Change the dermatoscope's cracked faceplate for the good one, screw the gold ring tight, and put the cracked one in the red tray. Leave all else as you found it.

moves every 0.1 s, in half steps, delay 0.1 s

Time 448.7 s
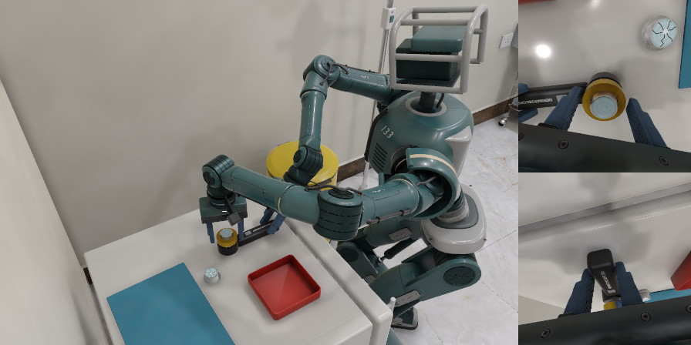C538 R498723464450582472549500413029e539651549 L472716451500600500403500474062e532654406

L500500500500476500500
hold
hold
hold
L500500500500548500500
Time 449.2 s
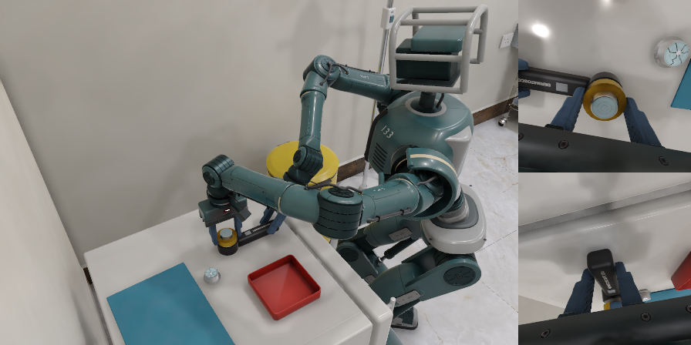C538 R498723464450582472549500413029e539651549 L472716451500600500410500455053e532653406

L500500500500594500500
L500500500500612500500
L499500498500614500500
L499500498500614500500
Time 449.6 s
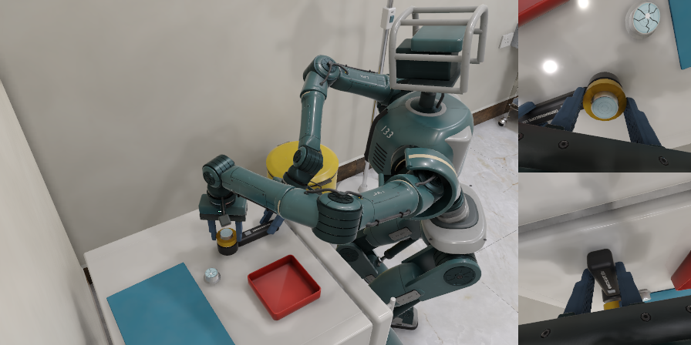C538 R498723464450582472549500413029e539651549 L472716451500600500402500520053e532656406

L499500498500614500500
L497500499500614500500e499506498
L498500501500614500500
L498500501500614500500
